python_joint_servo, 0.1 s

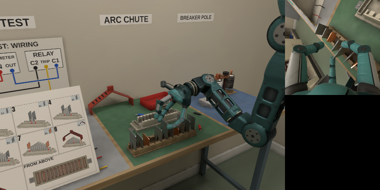R joints 13 -1 126 80 -85 125, 420 137 964, 28 65 -71, -28 -65 -71, 54, tips 0 -34 151, 31 18 152, -31 18 152. Torso joints 667. Base. Camera 41 744 1361, 57 -73 -38, -79 -62 -1
arm.servo_j([0.227, -0.024, 2.193, 1.398, -1.475, 2.186])
arm.gripper.move(0.054)
arm.move_thumb(0.000, -0.034, 0.151)
arm.move_index(0.031, 0.018, 0.152)
arm.move_middle(-0.031, 0.018, 0.152)
torso.move(0.667)
base.move(0.000, 0.000, 0.000)

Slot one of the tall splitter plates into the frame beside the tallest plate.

arm.gripper.move(0.037)
arm.move_thumb(0.000, -0.031, 0.150)
arm.move_index(0.021, 0.012, 0.149)
arm.move_middle(-0.022, 0.012, 0.149)
